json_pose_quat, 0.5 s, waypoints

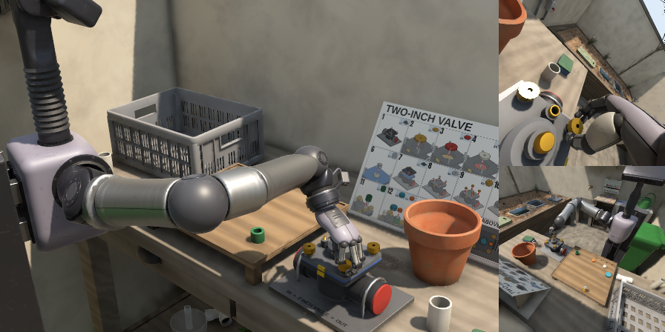R 444 -425 123, 0 1 -100, -1 -100 -1, 26, tips 13 20 104, 20 58 105, 5 59 105, -8 34 52. Base. Camera -179 -1133 768, 46 78 -42, 85 -53 -4
{"arm": {"position": [0.444, -0.425, 0.123], "rotation": [0.004, -1.000, 0.005, 0.000], "gripper": 0.026, "thumb": [0.013, 0.020, 0.104], "index": [0.020, 0.058, 0.105], "middle": [0.005, 0.059, 0.105], "ring": [-0.008, 0.034, 0.052]}, "base": [0.000, 0.000, 0.000]}

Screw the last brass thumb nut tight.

{"arm": {"position": [0.445, -0.424, 0.124], "rotation": [0.001, -0.878, -0.478, -0.004], "gripper": 0.025, "thumb": [0.012, 0.021, 0.104], "index": [0.020, 0.057, 0.105], "ring": [-0.008, 0.034, 0.053]}}
